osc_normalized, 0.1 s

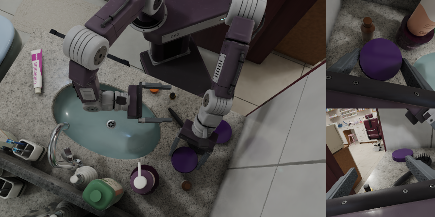R 372 -225 100, 33 92 -21, 94 -34 0, 110. L 574 -240 97, 41 -46 -79, -74 -67 0, 91. Camera 594 -332 1005, -23 9 -97, 35 94 0

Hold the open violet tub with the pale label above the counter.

[0.000, 0.000, 0.000, 0.000, 0.000, 0.000, -1.00, -0.059, 0.064, 0.051, -0.003, 0.005, -0.104, -0.45]
